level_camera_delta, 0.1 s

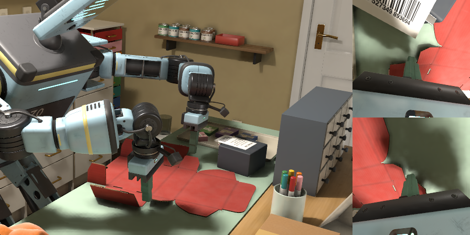R -37 581 1148, 5 99 11, -34 12 -93, 0. L 90 584 1494, -4 99 -11, -34 -12 -93, 0. Base. Camera 622, 2 31 95, 100 -6 0

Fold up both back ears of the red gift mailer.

R502516504503500498500 L499516497496500502500 B500500500
